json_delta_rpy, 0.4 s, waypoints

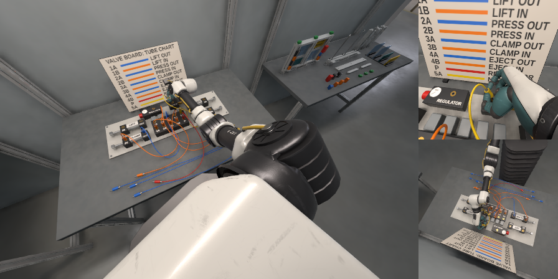R 669 -323 72, 28 50 -82, 87 -49 0, 3, tips 18 34 107, 19 58 108, 7 46 62, -10 43 56, -22 42 51. Base. Head -45 60. Camera 41 -51 695, 35 -35 -87, -71 -71 0

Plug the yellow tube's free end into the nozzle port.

{"arm": {"position": {"x": -0.7, "y": -3.6, "z": -9.6}, "rotation": {"roll": 0.6, "pitch": -0.7, "yaw": 0.0}, "grip": 0.00, "thumb": {"thumb_x": -0.3, "thumb_y": 5.8, "thumb_z": -2.1}, "index": {"index_x": 0.2, "index_y": -6.0, "index_z": -3.1}, "middle": {"middle_x": 0.0, "middle_y": -0.5, "middle_z": 0.4}, "ring": {"ring_x": -0.6, "ring_y": -0.4, "ring_z": 0.4}, "little": {"little_x": 0.4, "little_y": -0.1, "little_z": 0.3}}, "base": {"forward": -0.2, "left": 0.0, "turn_left": 0.0}}
